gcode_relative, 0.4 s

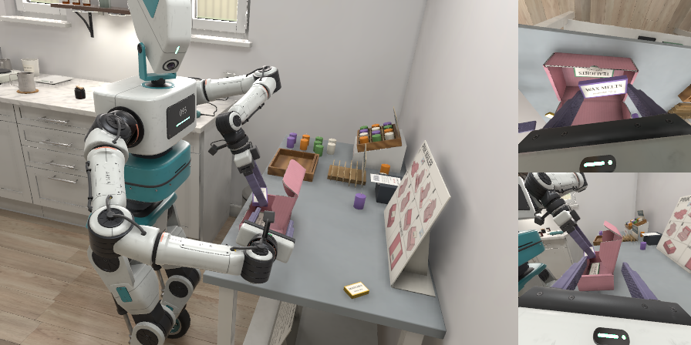R 489 -180 1007, -5 98 -17, 97 1 -23, 84. L 413 15 974, 44 12 -89, -25 97 0, 104. Base. Camera 623 -1055 1554, -19 89 -42, 97 24 7

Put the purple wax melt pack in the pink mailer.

T2 G91 G1 X51.8 Y-21.2 Z-57.2 A0.0 B0.0 C-11.0 S93.9
